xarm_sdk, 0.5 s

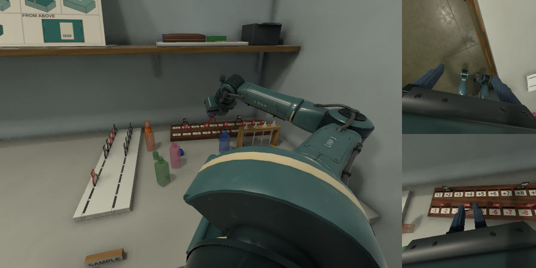R 290 -733 124, 49 -51 -71, -72 -69 -1, 19. L 520 169 247, 0 0 -100, 0 -100 0, 110. Base. Head -67 29. Camera 65 -83 406, 34 -80 -49, -92 -39 0
right.set_servo_cartesian([289.8, -732.8, 124.4, -179.6, -45.2, -46.6])
right.set_gripper_position(149)
left.set_servo_cartesian([519.8, 169.2, 247.2, 180.0, -0.1, 0.1])
left.set_gripper_position(850)
base.move(0.0, 0.0, 0.0)
head.move(-66.8, 29.2)

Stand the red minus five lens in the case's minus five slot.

right.set_servo_cartesian([285.2, -774.6, 86.9, -179.5, -45.0, -59.1])
right.set_gripper_position(126)
left.set_servo_cartesian([520.0, 169.2, 247.1, 180.0, 0.0, 0.1])
base.move(-0.1, 0.1, 0.0)
